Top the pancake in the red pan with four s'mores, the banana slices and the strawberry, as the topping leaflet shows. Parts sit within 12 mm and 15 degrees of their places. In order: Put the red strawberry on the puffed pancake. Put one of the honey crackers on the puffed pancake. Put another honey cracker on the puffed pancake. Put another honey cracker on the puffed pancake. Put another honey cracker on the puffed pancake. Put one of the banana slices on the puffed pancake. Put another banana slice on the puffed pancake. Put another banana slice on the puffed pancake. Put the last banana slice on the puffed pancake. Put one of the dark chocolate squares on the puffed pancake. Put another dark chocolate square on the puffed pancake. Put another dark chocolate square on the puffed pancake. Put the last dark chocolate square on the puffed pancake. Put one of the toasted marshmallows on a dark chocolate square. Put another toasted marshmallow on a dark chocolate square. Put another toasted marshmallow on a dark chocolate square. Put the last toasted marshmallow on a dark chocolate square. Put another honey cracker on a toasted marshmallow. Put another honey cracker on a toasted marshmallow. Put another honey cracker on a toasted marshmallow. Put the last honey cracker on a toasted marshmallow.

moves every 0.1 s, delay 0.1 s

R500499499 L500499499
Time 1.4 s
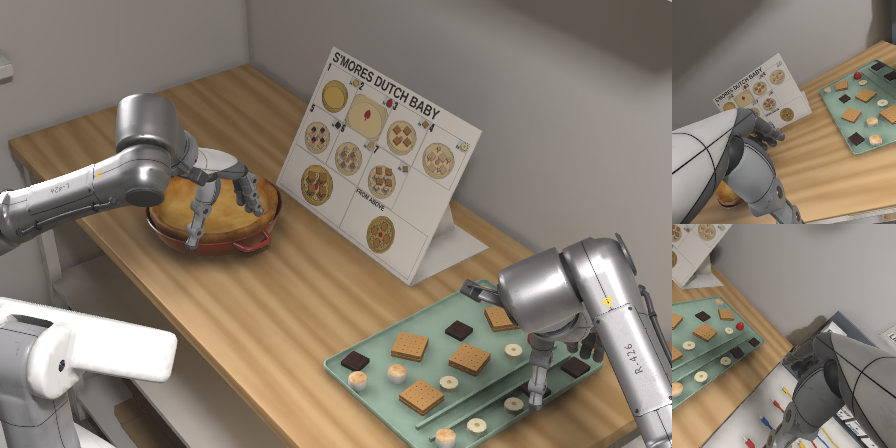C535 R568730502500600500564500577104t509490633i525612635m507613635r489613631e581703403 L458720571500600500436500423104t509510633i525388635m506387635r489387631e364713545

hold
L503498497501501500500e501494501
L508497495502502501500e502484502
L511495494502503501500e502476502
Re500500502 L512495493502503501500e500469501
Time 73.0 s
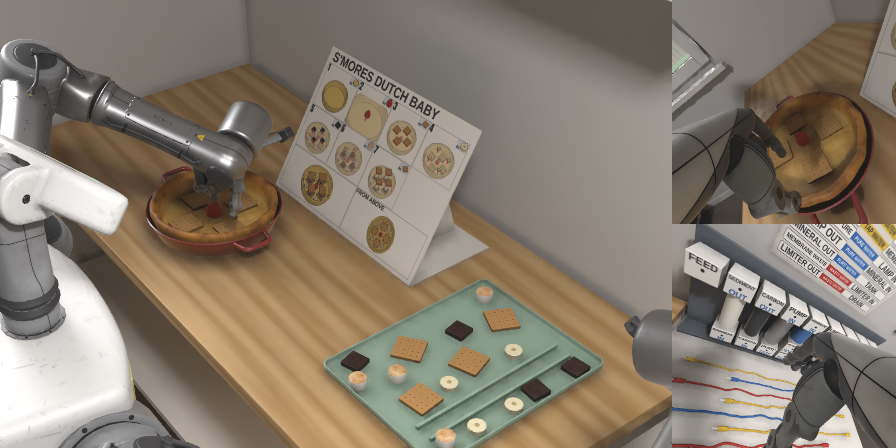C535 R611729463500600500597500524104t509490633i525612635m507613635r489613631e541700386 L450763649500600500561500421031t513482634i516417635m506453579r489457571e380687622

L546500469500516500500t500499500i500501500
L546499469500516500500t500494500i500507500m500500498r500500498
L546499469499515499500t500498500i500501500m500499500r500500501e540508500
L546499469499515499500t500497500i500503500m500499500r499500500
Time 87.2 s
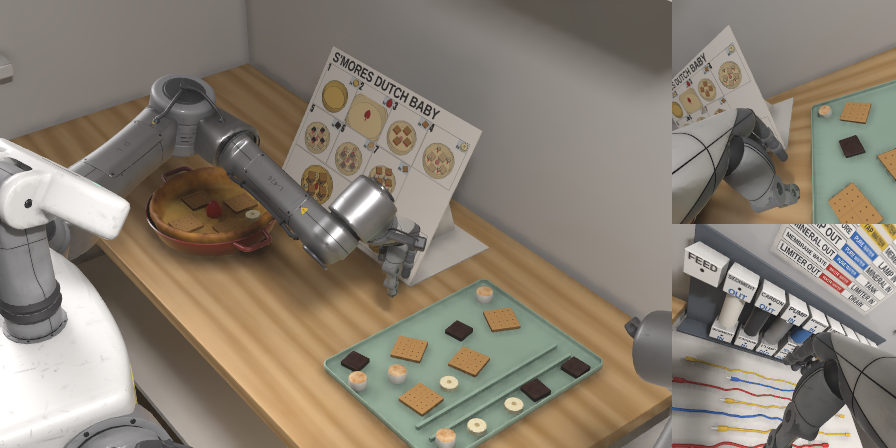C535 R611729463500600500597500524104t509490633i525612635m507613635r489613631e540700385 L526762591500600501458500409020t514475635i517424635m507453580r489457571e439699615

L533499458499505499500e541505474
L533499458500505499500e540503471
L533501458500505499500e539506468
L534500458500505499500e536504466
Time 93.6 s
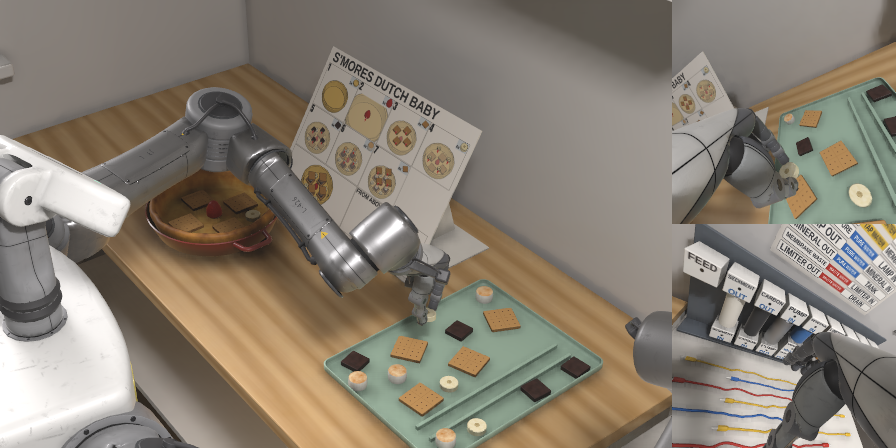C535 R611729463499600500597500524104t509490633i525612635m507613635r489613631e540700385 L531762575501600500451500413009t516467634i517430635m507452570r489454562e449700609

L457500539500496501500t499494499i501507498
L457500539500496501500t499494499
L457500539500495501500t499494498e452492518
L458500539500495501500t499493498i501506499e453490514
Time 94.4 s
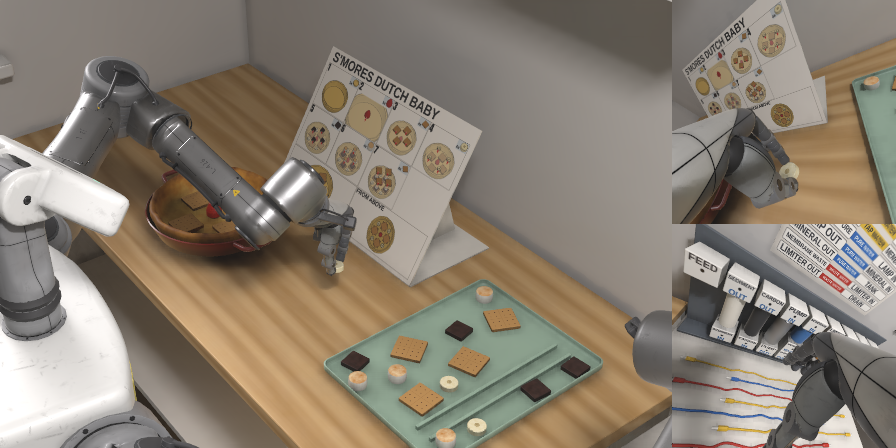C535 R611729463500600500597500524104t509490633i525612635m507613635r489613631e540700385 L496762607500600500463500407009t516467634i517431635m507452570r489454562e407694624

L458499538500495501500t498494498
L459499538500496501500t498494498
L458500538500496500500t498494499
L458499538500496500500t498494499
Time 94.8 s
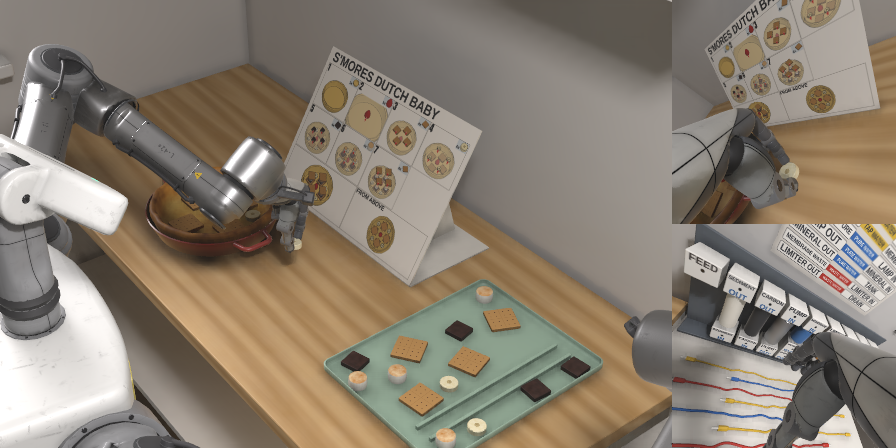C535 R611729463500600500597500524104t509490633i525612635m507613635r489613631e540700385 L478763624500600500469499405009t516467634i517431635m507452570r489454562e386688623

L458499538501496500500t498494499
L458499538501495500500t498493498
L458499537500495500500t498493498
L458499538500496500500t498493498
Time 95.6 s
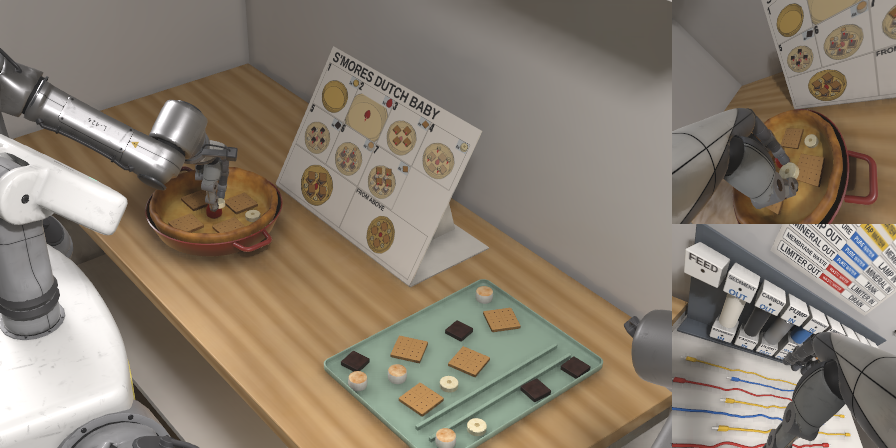C535 R611729463500600500597500524104t509490633i525612635m507613635r489613631e541700385 L442763656500600499480499402009t516467634i517431635m507452570r489454562e356676612

L460509536t498494499
L466515530t498494499
L474522523501499499500t498494498
L484526514t498494498
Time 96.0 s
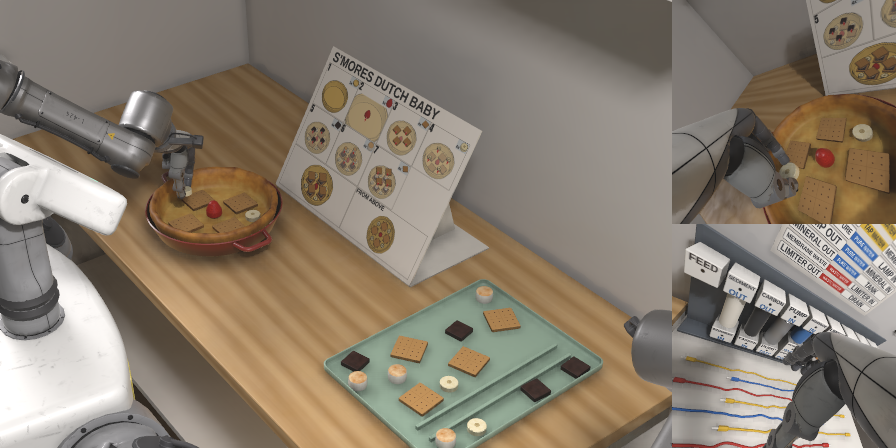C535 R611729463500600500597500524104t509490633i525612635m507613635r489613631e541700386 L425767671499600499484499401009t516467634i517431635m507452570r489454562e351674609

L493526505t498494498
L498521500t498494499
L499515498t498494499
L500507499500500500500t499497499i500503499
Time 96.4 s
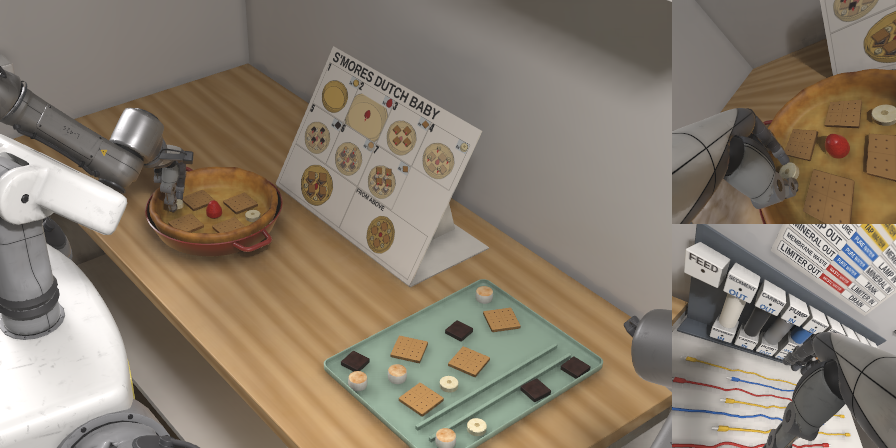C535 R611729464500600500597500524104t509490633i525612635m507613635r489613631e541700386 L421778675500600500484500401009t516467634i517431635m507452570r489454562e353677611

L500502499t500500499i500499500
hold
Lt500501500
Li500499500
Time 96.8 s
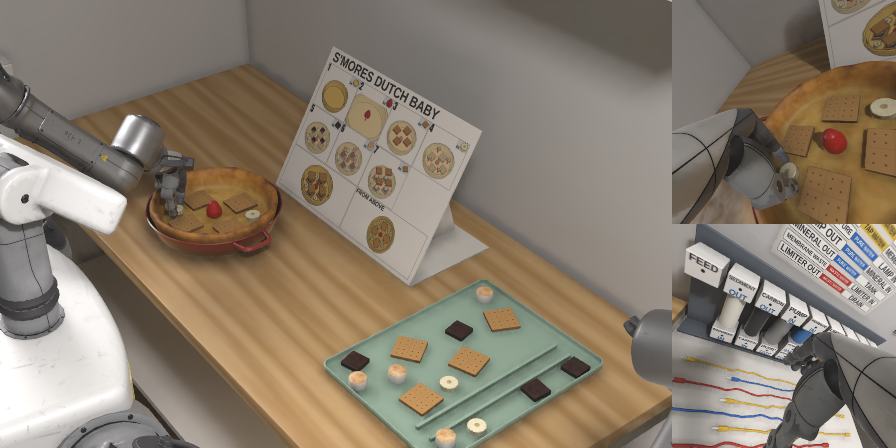C535 R611729463500600500597500524104t509490633i525612635m507613635r489613631e541700386 L421780675500600500484500401011t515468634i517430635m507452570r489454562e354678612

Lt500501500i500499500
Lt499504500i500495500
Lt499505500i500494500m500501505r500502504
L499499499m499500507r500502507
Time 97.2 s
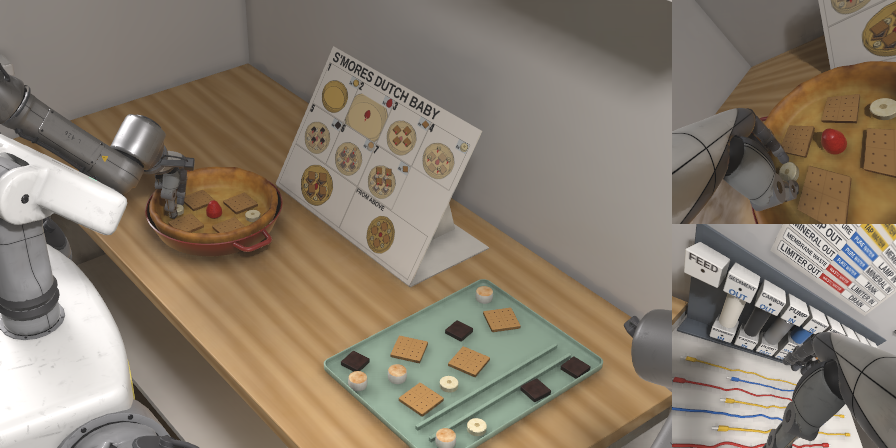C535 R611729463500600500597500524104t509490633i525612635m507613635r489613631e541700386 L421780675500600500484500401014t515471634i517428635m507452570r489454562e354678612

Li500499500m499500507r500502507
Li499501500m500500505r500501505
hold
Lm500500502
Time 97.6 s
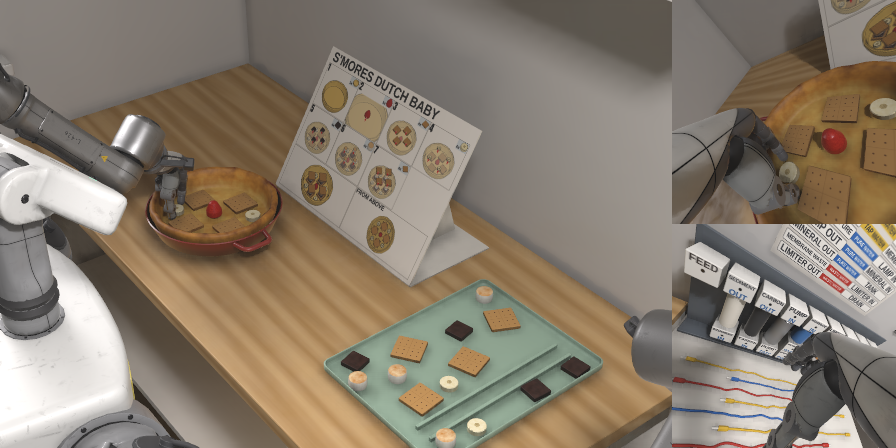C535 R611729463500600500597500524104t509490633i525612635m507613635r489613631e541700386 L421780675500600500484500401020t515474634i517424635m507453578r490457570e354678612

Lr500500501
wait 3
L500499498
hold
L500499498
hold
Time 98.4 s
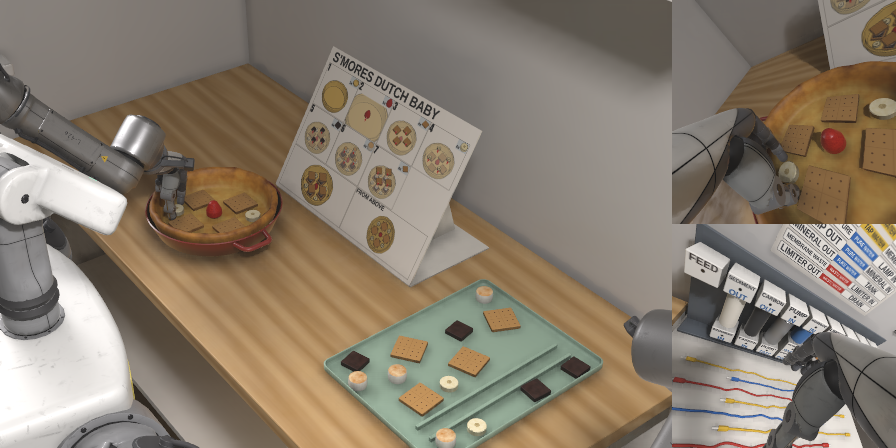C535 R611729463500600500597500524104t509490633i525612635m507613635r489613631e541700386 L421780675500600500484500401020t514474634i516424636m507453580r490457571e354678612

hold
L500489499
L501477498
L507466490
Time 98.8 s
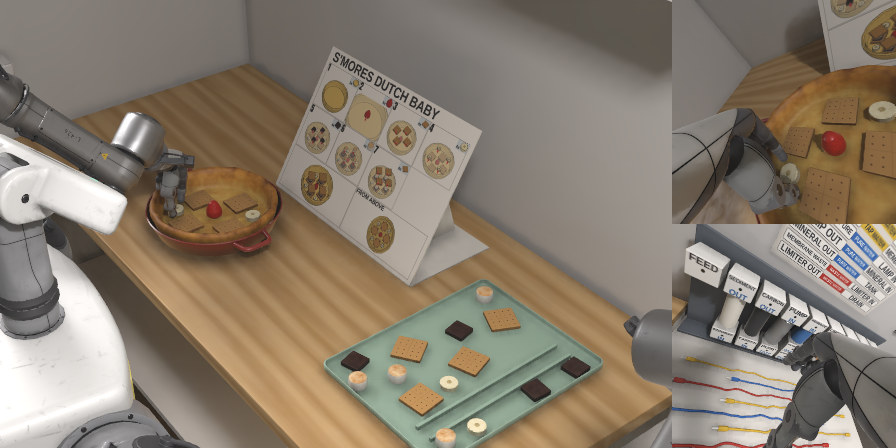C535 R611729464500600500597500524104t509490633i525612635m507613635r489613631e541700386 L422777675500600500484500401020t514474634i516424636m507453580r490457571e353678611

L515462480
L524468470500502500500
L532480463500504500500
L536490459500506500500
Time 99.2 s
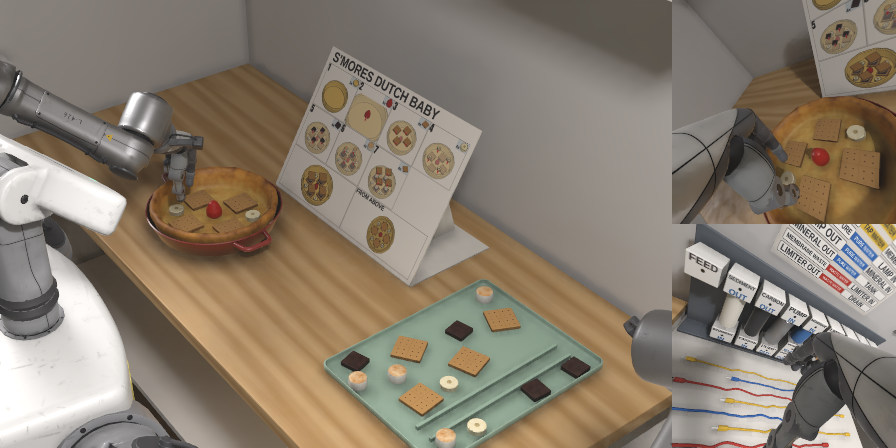C535 R611729463500600500597500524104t509490633i525612635m507613635r489613631e541700386 L430764666500600500483500402020t514474634i516424636m507453580r490457571e351673608

L537496457499508500500
L536499457499509500500
L536499457500509500500t500501500i500499500
L536499457500510500500e523512513
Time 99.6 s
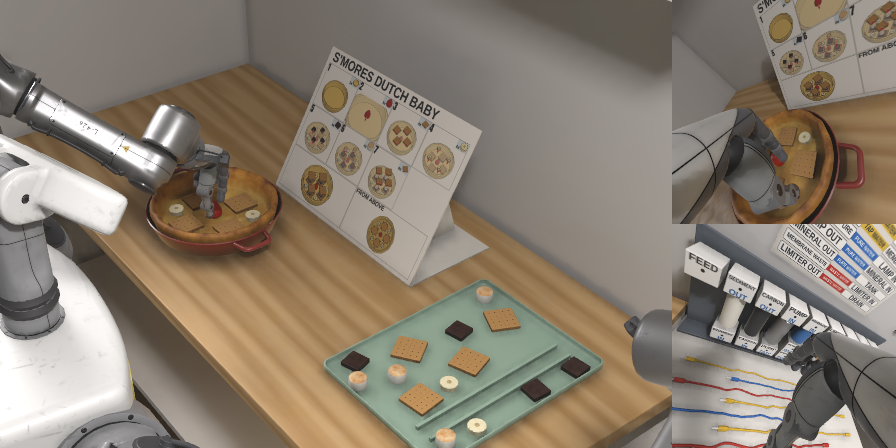C535 R611729463500600500597500524104t509490633i525612635m507613635r489613631e541700386 L446763648500600500472500404020t514474634i516424636m507453580r490457571e355676611

L537499458499510500500e526513514
L537499458499509500500e531513514
L536501457499509500500
L536499457500510500500
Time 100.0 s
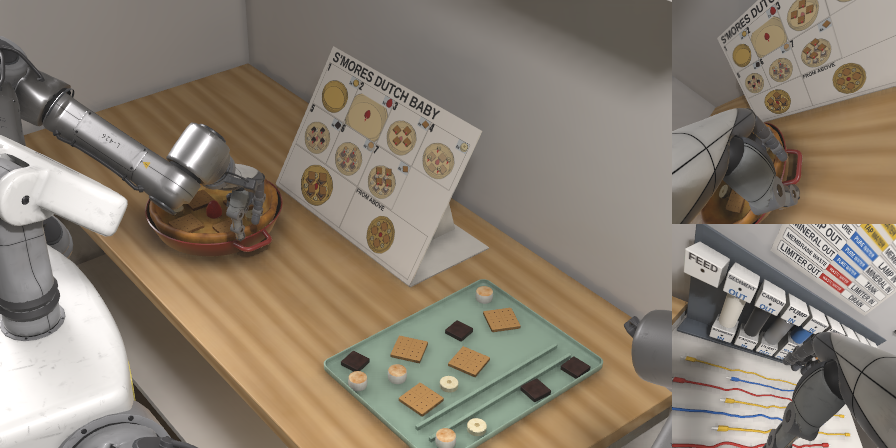C535 R611729463500600500597500524104t509490633i525612635m507613635r489613631e541700386 L462763630500600500459500409021t514475634i516423636m507453580r490457571e365681617

L536499458500509500500
L536499458500509500500
L536499458500510500500
L536499457500510500500e548514506
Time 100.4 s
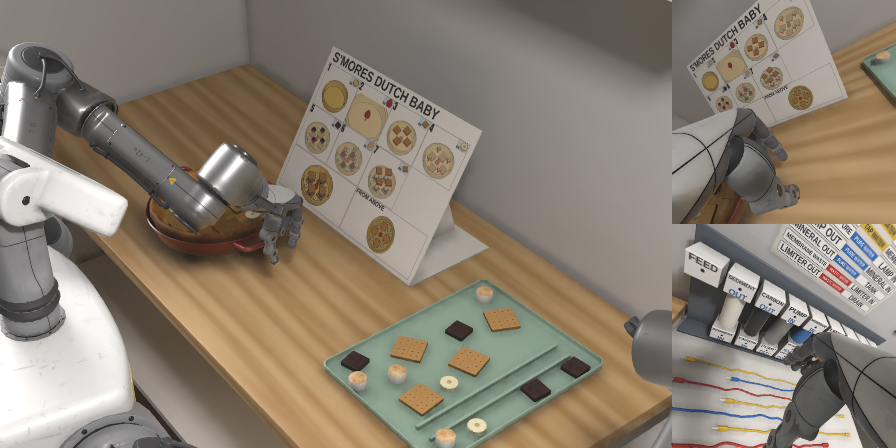C535 R611729463500600500597500524104t509490633i525612635m507613635r489613631e541700386 L478762613500600500446500416021t514475634i516423636m507453580r490457571e381688622

L536500457499509500500t500501500e549513504
L536499458499509499500e550512500
L536499458500509499500
L535500458500509500500
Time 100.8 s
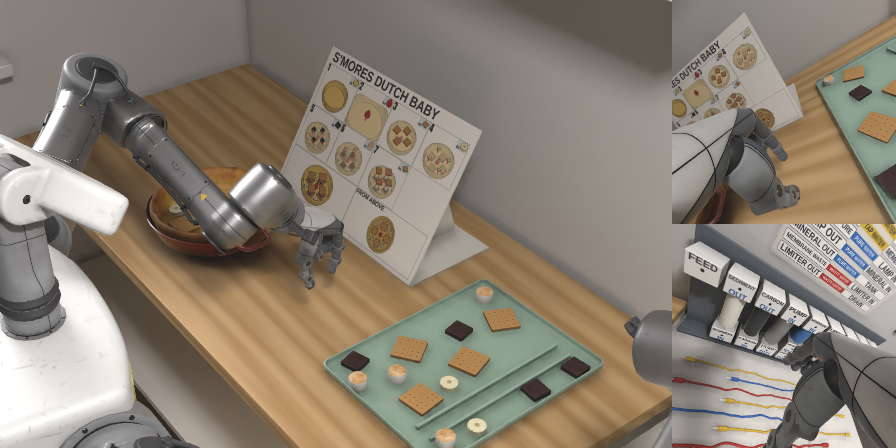C535 R611729463500600500597500524104t509490633i525612635m507613635r489613631e540700385 L494762595500600500435500424022t514476634i516423636m507453580r490457571e401693624

L536500458500509500500
L536499458500510500500e550508489
L536499458500510499500e549506485
L535499458500509499500e548507484
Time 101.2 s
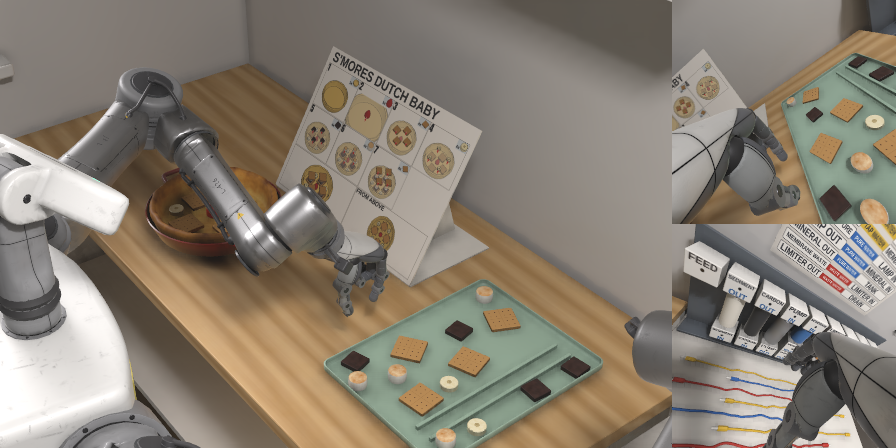C535 R611729463500600500597500524104t509490633i525612635m507613635r489613631e540699385 L510763577499600500425500434022t514476634i516423636m507453580r490457571e423698621

L535499458499509499500e546508481
L536498458499509499500e545506478
L535499458500509499500e543506475
L535500459500509499500e539507474
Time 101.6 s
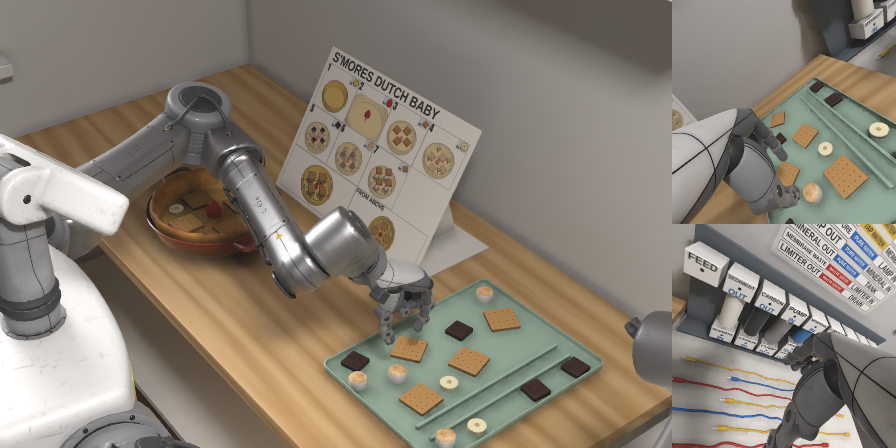C535 R611729463500600500597500524104t509490633i525612635m507613635r489613631e540699385 L526763559499600500417500444022t514476634i516423636m507453580r490457571e443700613

L535502459499509499500e538506472
L535506460499507499500e536508470
L533510461500505499500e534511468
L528518467500503499500e530515469
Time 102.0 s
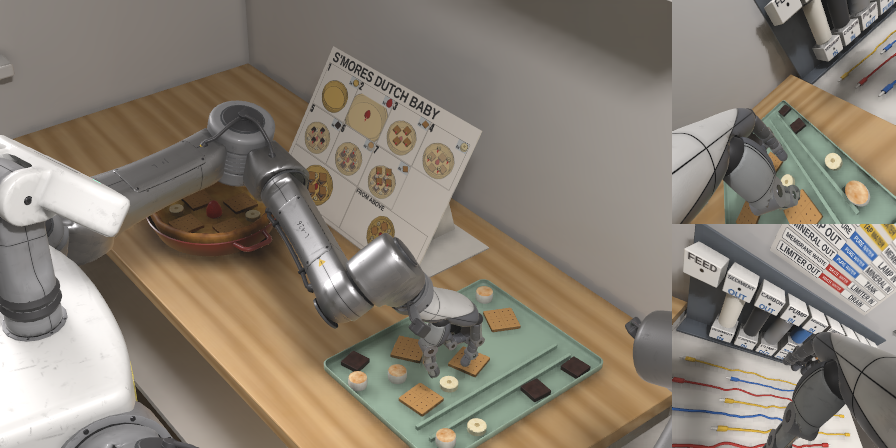C535 R611729463500600500597500524104t509490633i525612635m507613635r489613631e540700385 L542765541499600500411499454022t514476634i516423636m507453580r490457571e460702600

L522522475e522518474
L511522486
L503517495
L499510500
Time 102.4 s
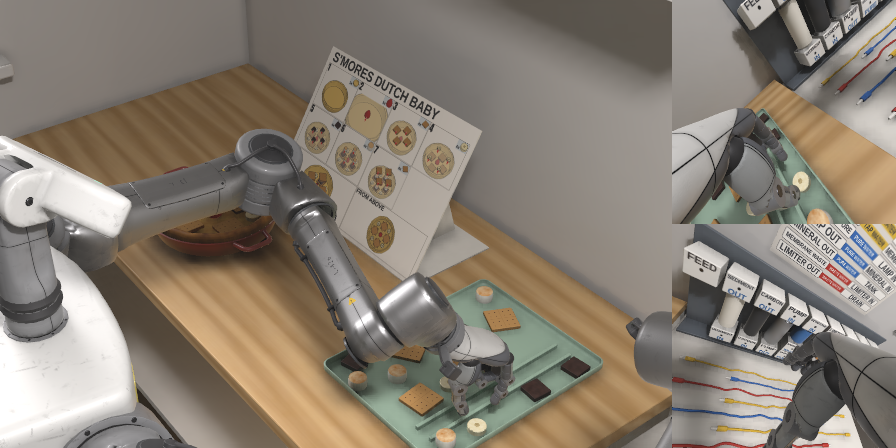C535 R611729463500600500597500524104t509490633i525612635m507613635r489613631e540700385 L551773532499600500410499456022t514476634i516423636m507453580r490457571e470708590

L499503502
hold
hold
hold
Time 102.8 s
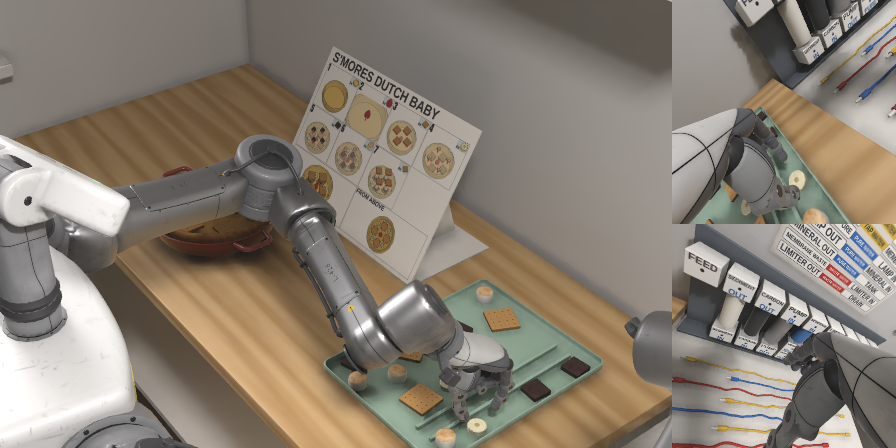C535 R611729463500600500597500524104t509490633i525612635m507613635r489613631e540700385 L551775532500600500410500456022t514476634i516423636m507453580r490457571e470711589

hold
L498499501
L497499502
hold
hold
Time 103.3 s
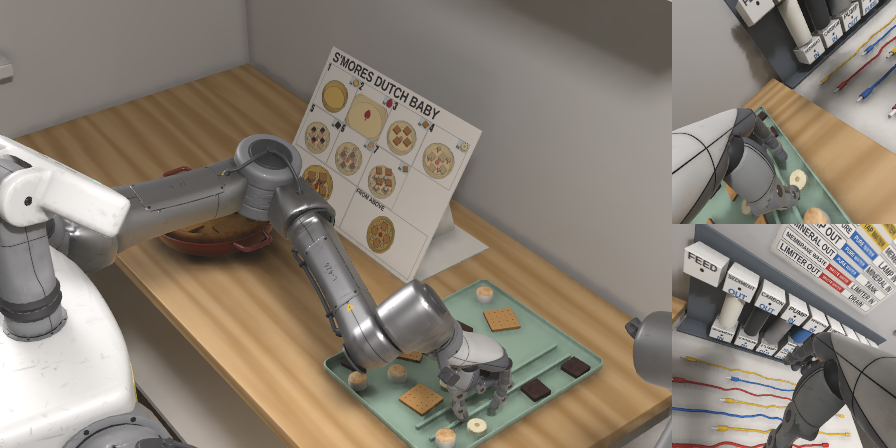C535 R611729463500600500597500524104t509490633i525612635m507613635r489613631e540700385 L550775533500600500410500456022t514476634i516423636m507453580r490457571e470711590

hold
L499505500
L499511500
L499515501
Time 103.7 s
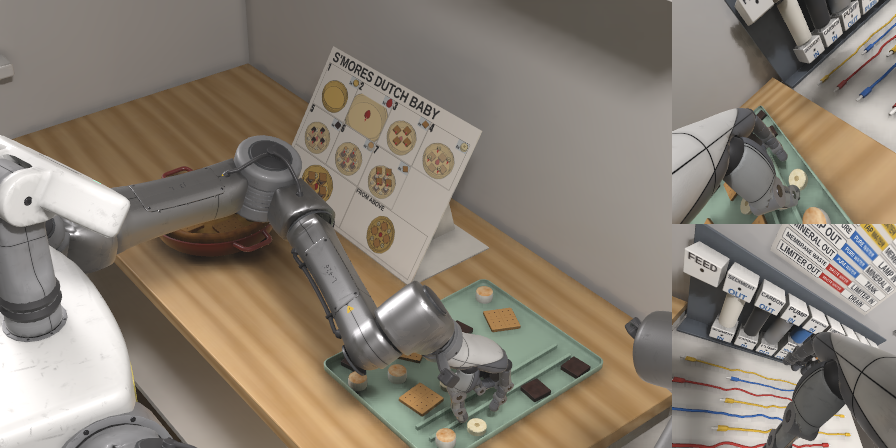C535 R611729463500600500597500524104t509490633i525612635m507613635r489613631e540700385 L550777532500600500410500456022t514476634i516423636m507453580r490457571e470711590

L499515501
L498512500
L498507500
hold
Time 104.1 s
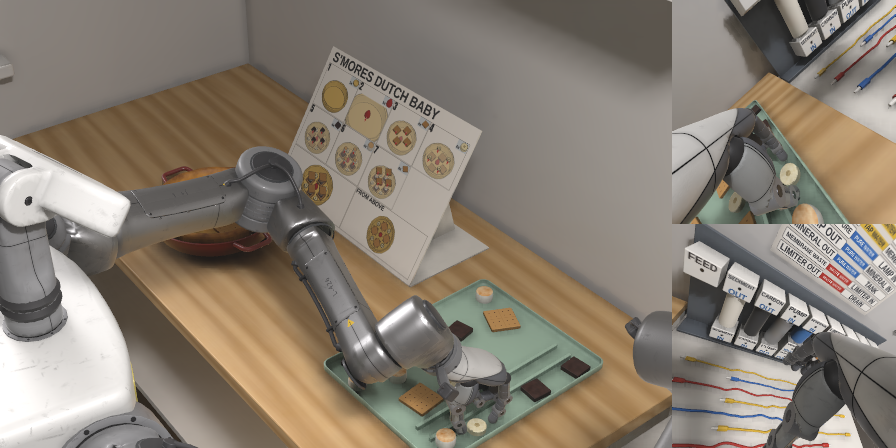C535 R611729463500600500597500524104t509490633i525612635m507613635r489613631e540700385 L550783533500600500410500456022t514476634i516423636m507453580r490457571e470716589

hold
Lt500499500i500502500
Lt501496500i500506500
Lt501492501
Lt502491501i500506500
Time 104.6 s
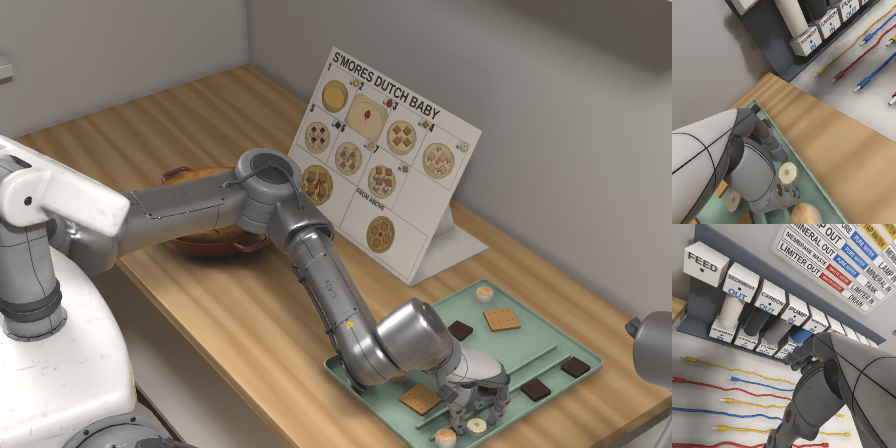C535 R611729463500600500597500524104t509490633i525612635m507613635r489613631e540700385 L550783533500600500410500456018t515473634i516426636m507453580r490457571e470716589

Lt501496500i500506500
Li500504499
Lt500495498i501508498m500500498r500500498
Lt500493498m500500496r500500497
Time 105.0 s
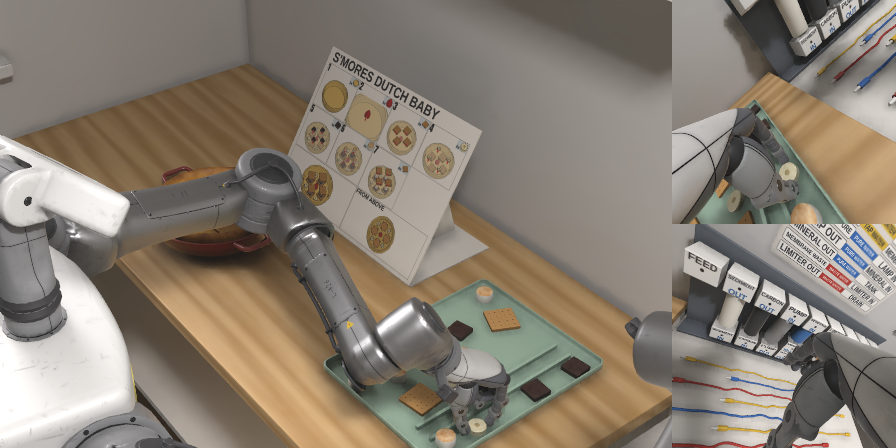C535 R611729463500600500597500524104t509490633i525612635m507613635r489613631e540700385 L550783533500600500410500456013t515470635i516429636m507453580r490457571e470716589

Lt501491498i501508498r500500497
L499498500t501492498m500500497r500500497
L499497500t500492498m500500497r500500497
L499494500t500493498m500500497r500500497
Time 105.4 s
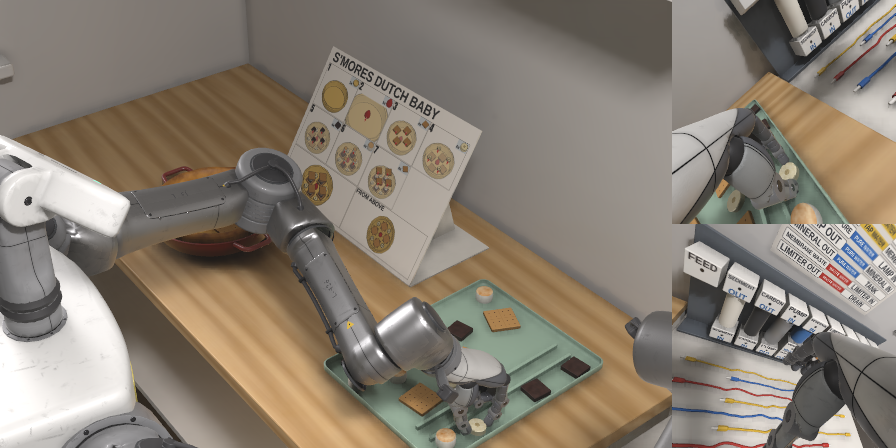C535 R611729463500600500597500524104t509490633i525612635m507613635r489613631e540700385 L550783533500600500410500456011t515468634i517431635m507453575r490457567e470716589

L499491501t500493498m500500497r500500497e501493500
L499488501t500493498m500500497r500499497e502489500
L498486500t500494499m500500497e501490501
L498486500
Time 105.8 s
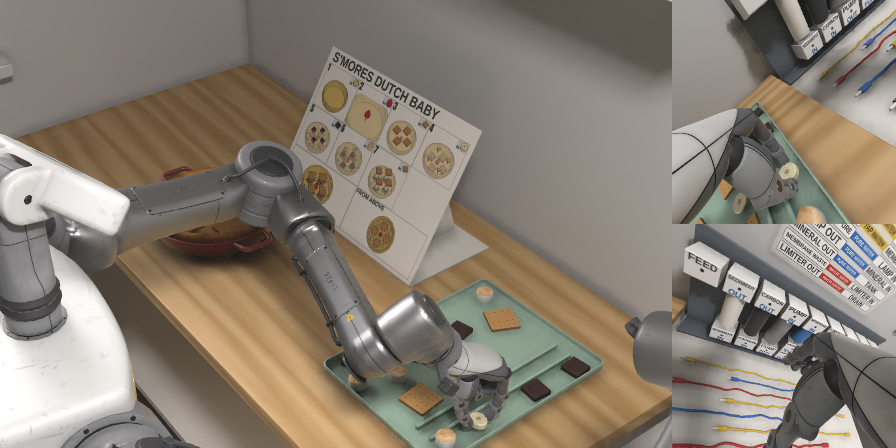C535 R611729463500600500597500524104t509490633i525612635m507613635r489613631e540699385 L551779533500600500410500456010t516468634i517431635m507453571r490456563e470713589

L499487501t500494499m500499499r499498499
L499491501t500493498m500499499
Lt500493498
Lt500494498
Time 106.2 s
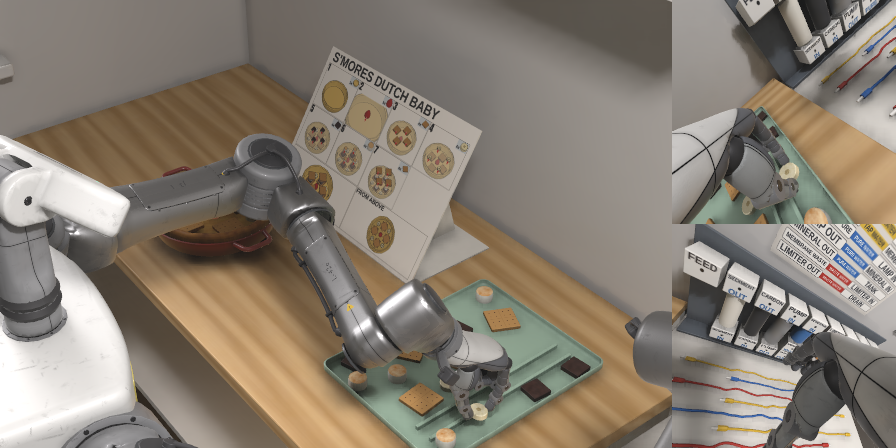C535 R611729463500600500597500524104t509490633i525612635m507613635r489613631e540700385 L550775533500600500410500456010t516468634i517431635m507452570r489454562e470711590

Lt500494499
L499498500t500494499
L498490501t500494499
L496480503t500494498
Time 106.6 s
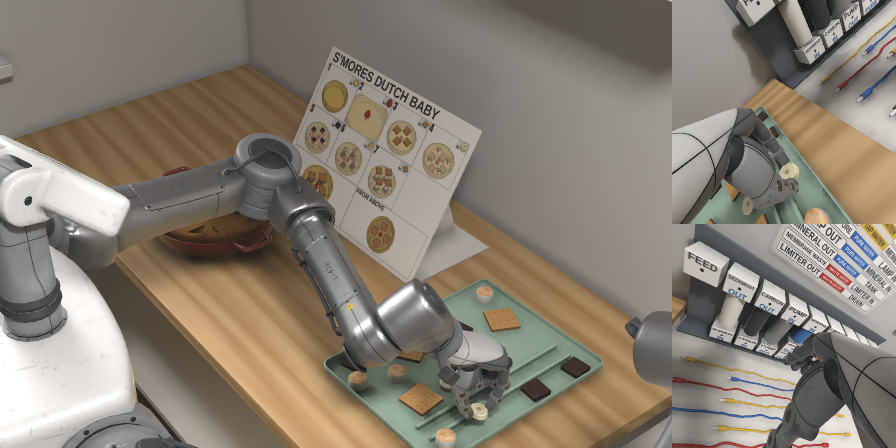C535 R611729463500600500597500524104t509490633i525612635m507613635r489613631e540700385 L550775533500600500410500456010t516468634i517431635m507452569r489454562e470711590

L487473513500501500500t500494498
L475473525t500494498
L467480535500503500500t500494499e467484534
L463488540500504500500t499494499
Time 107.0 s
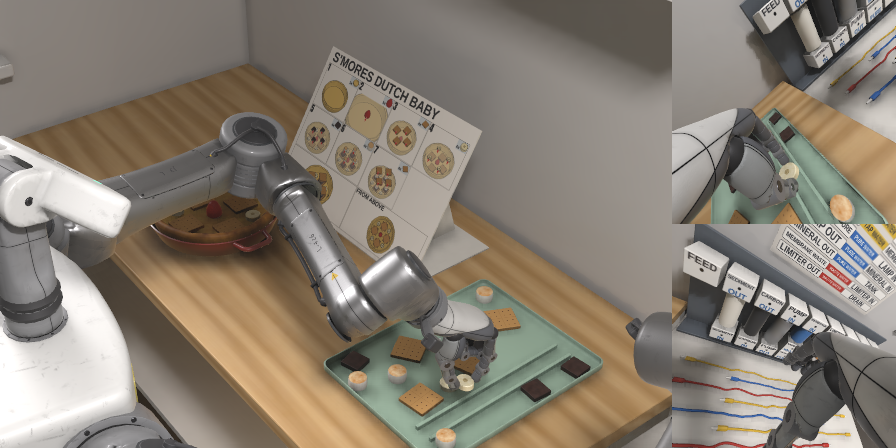C535 R611729463499600500597500524104t509490633i525612635m507613635r489613631e540700385 L544765540500600500410500457010t516468634i517431635m507452569r489454562e465705596

L461495542500505501500t499494499
Re502502503 L461499541500506501500t499494499e451493534
L462499541500507501500t499494498e448491532
L461499541500507501500t499493498e444492529
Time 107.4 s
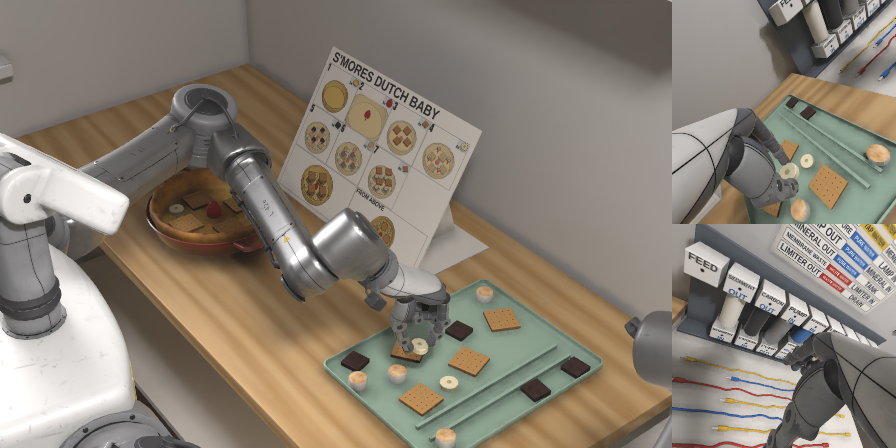C535 R611729463499600500597500524104t509490633i525612635m507613635r489613631e540699385 L528763557501600500407501464010t516468634i517431635m507452569r489454562e445701611

L461499541500507501500t499493498e442492525
L461500541499507500500t499494499e441489519
L462500541499507500500t499494499
L462500541500506501500t499494499
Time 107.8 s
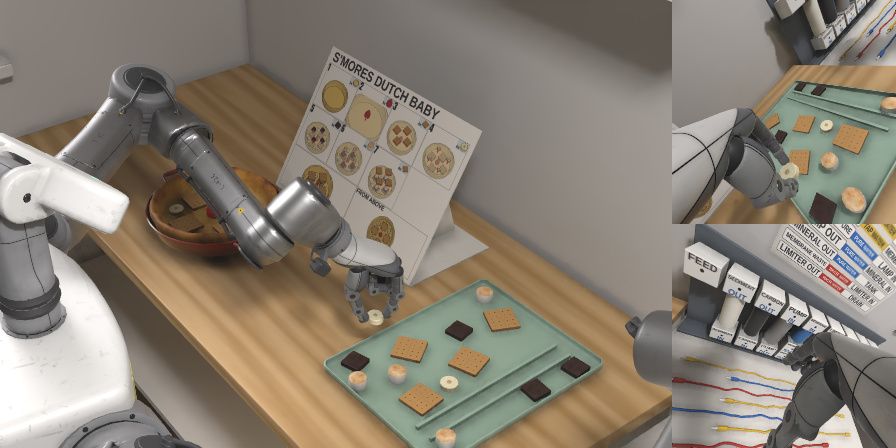C535 R611729463500600500597500524104t509490633i525612635m507613635r489613631e540699385 L512762574501600500403501474010t516468634i517431635m507452569r489454562e420697622

L461500541500506501500t499494498
L462499541500507500500t499493498
L462499540500507500500t499494498
L462499540500506500500t499494499
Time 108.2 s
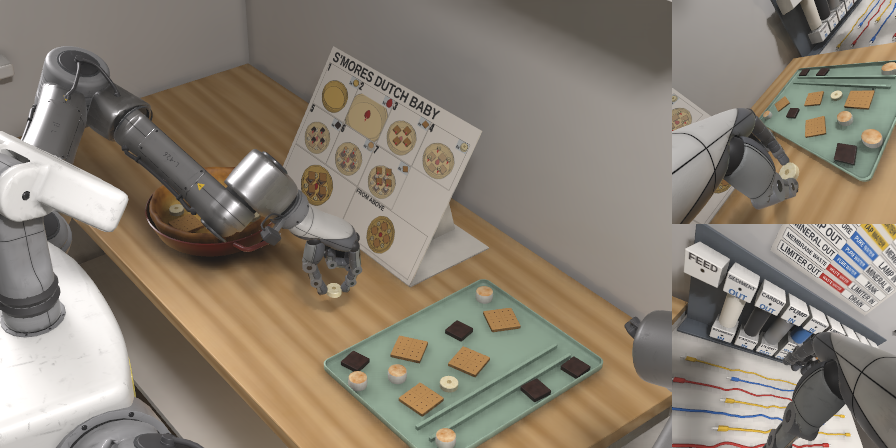C535 R611729463500600500597500524104t509490633i525612635m507613635r489613631e540699385 L495763591500600500401500484010t516468634i517431635m507452569r489454562e394690624

L462500540499506501500t499494499
L462500540499507501500t499494499
L462499540500507500500t499493498
L462499540500506500500t499493498
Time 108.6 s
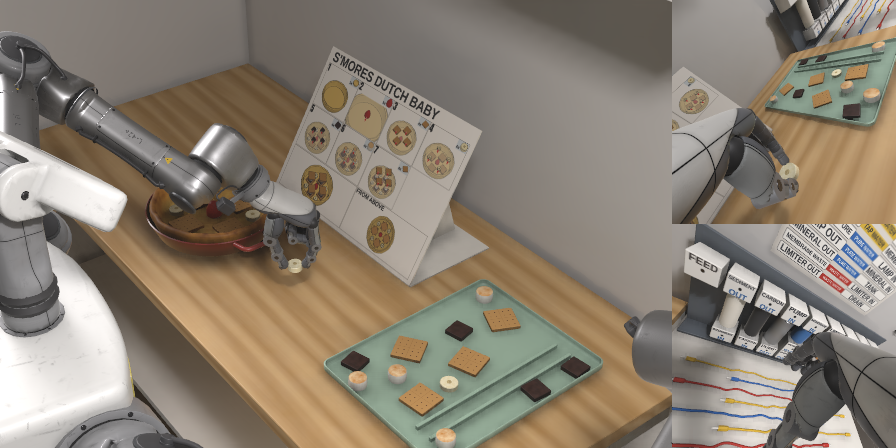C535 R611729463500600500597500524104t509490633i525612635m507613635r489613631e540699385 L479763608500600500400500494010t516468634i517431635m507452569r489454562e373682620

L462499540500506500500t499494498
L463499540500507501500t499494498
L462500541501507501500t499494498
L462500540501507501500t499494499
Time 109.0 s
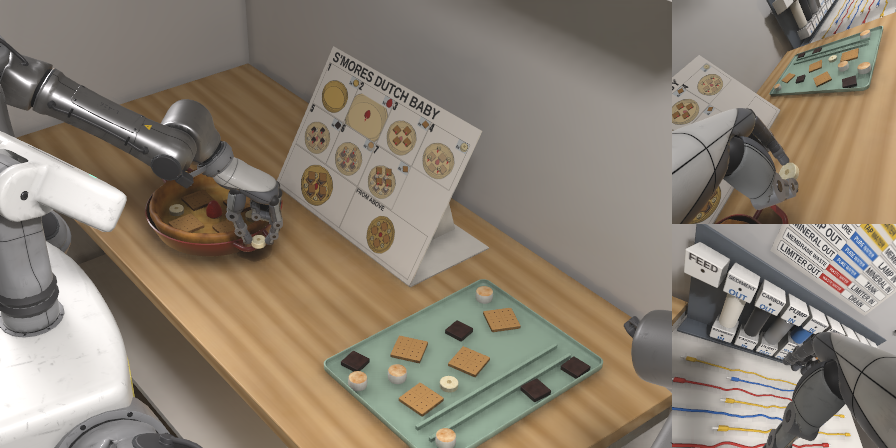C535 R611729463500600500597500524104t509490633i525612635m507613635r489613631e540699385 L463763626500600500400500504010t516468634i517431635m507452569r489454562e360675614

L462501539500507501500t499494499
L463504538500506501500t499494499
L464508537500505501500t499493498
L467513534500504501500t499493498
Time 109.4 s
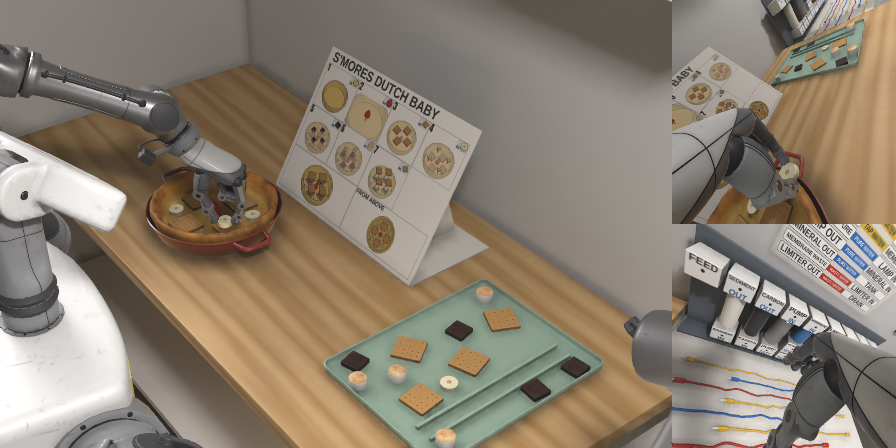C535 R611729463500600500597500524104t509490633i525612635m507613635r489613631e540699385 L447764643501600500401501512010t516468634i517431635m507452569r489454562e354673611

L475519527t499494498
L482525518500501501500t499494499
L490526509t499494499
L496523502t499494499
